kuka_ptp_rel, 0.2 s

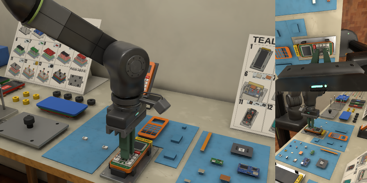R joints 34 26 99 0 55 -121, 363 -281 47, 0 0 -100, -100 4 0, 13. Torso joints 380. Camera -156 -531 454, 84 36 -40, 40 -92 1

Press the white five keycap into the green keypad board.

PTP_REL {A1 0.26, A2 -0.57, A3 0.12, A4 0.00, A5 0.45, A6 -0.26}
